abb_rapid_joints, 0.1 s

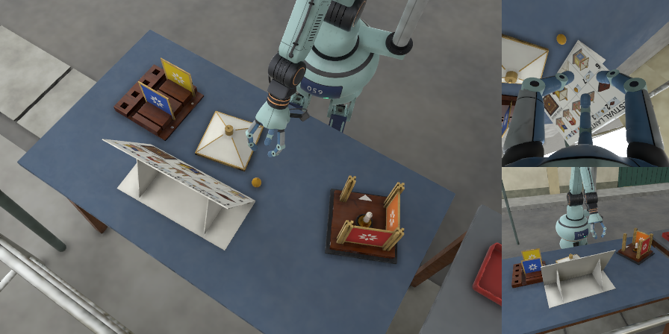R joints 12 8 129 11 12 -17, 445 -94 249, 42 -8 -90, 90 -7 43, 40, tips 0 -28 147, 24 14 146, -24 14 147. Torso joints 290. Base. Camera 1073 67 1404, -43 -14 -89, -31 95 0
MoveAbsJ [12.3,7.7,128.8,10.8,11.5,-17.2], vmax, fine, tool0;
g_MoveTo 40.2;
Set_thumb [0.0,-28.1,146.7];
Set_index [24.3,13.8,146.3];
Set_middle [-24.4,14.3,146.7];
Set_torso [289.9];
Set_base [0.0,0.0,0.0];

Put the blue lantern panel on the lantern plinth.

MoveAbsJ [20.0,7.5,129.6,13.2,10.9,-25.2], vmax, fine, tool0;
g_MoveTo 40.3;
Set_thumb [0.0,-28.2,146.7];
Set_index [24.4,13.8,146.3];
Set_middle [-24.4,14.4,146.6];
Set_base [-0.1,-0.2,0.0];
